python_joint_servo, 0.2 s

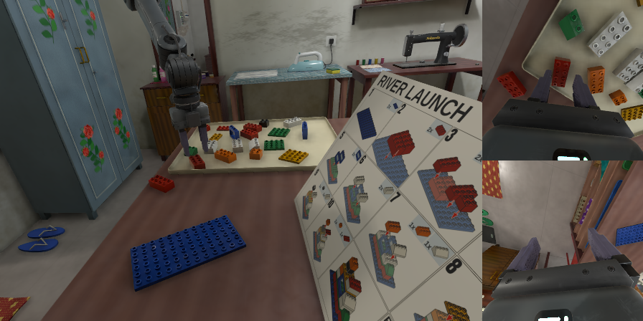R joints -22 4 -15 119 -15 -97 31, 280 -146 213, 0 0 -100, 0 100 0, 94. L joints -46 -4 7 105 -4 -59 -2, 111 268 56, 0 0 -100, -5 100 0, 43. Torso joints 662. Base. Camera 809 172 351, -85 28 -45, 35 93 -9
right.servo_j([-0.388, 0.076, -0.268, 2.083, -0.270, -1.694, 0.544])
right.gripper.move(0.094)
left.servo_j([-0.797, -0.076, 0.125, 1.834, -0.069, -1.032, -0.028])
left.gripper.move(0.043)
torso.move(0.662)
base.move(0.000, 0.000, 0.000)

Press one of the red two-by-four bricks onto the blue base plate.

right.servo_j([-0.389, 0.076, -0.267, 2.084, -0.270, -1.693, 0.543])
left.servo_j([-0.792, -0.072, 0.111, 1.819, -0.053, -1.022, -0.030])
